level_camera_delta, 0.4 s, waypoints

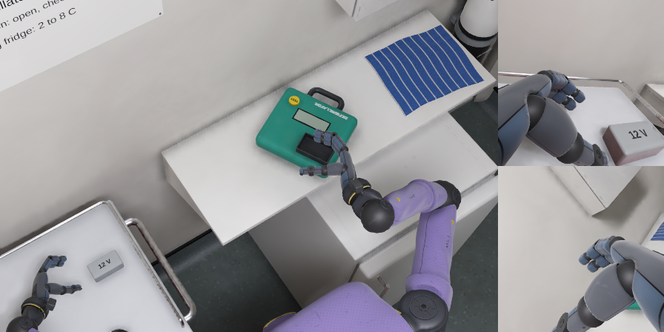R 183 1339 743, -92 14 36, 37 8 92, 83, tips 17 -11 104, 26 92 107, 7 92 107. L -407 1710 584, 66 58 47, 57 1 -82, 69, tips 17 2 106, 26 -83 107, 7 -83 107. Camera 2676, 3 88 47, 100 -3 0

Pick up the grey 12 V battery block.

R500500500500500500500 L504509502500500500501t500501500i500500500
